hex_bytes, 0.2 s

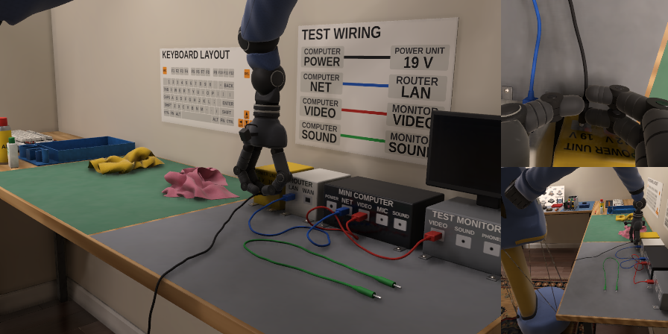R 31 303 1169, -4 100 -4, -74 0 67, 1, tips 0 -12 158, 15 10 160, -15 12 160. Base. Camera 345, 0 20 98, 100 -1 0

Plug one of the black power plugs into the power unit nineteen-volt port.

7BE7FA7FA800800800FFF8008387D48007DA7E88007D37E0800800800
